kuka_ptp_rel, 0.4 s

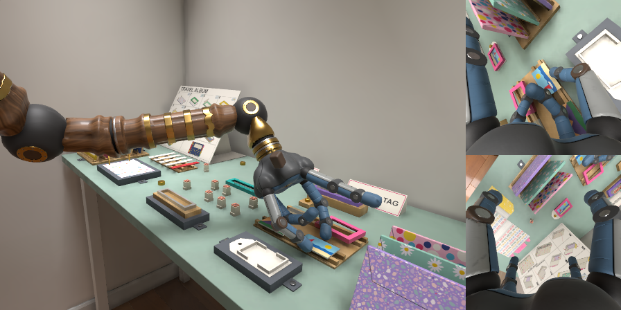R joints 48 56 -54 101 64 -116 33, 711 -308 261, 8 19 -98, 100 1 9, 195, tips 0 -110 179, 109 0 179, 0 109 179, -109 0 179. L joints 39 40 -70 85 74 -76 30, 701 8 31, -1 -67 -74, -100 2 0, 41, tips 0 30 179, 144 0 159, 0 -30 179, 24 0 130. Torso joints 388. Camera 239 -250 329, 66 70 -27, 73 -68 2

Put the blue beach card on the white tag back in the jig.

L: GRIP(27.8)
L: SET_thumb({thumb_x 0.0, thumb_y -8.1, thumb_z -0.9})
L: SET_middle({middle_x 0.0, middle_y 5.6, middle_z -0.3})
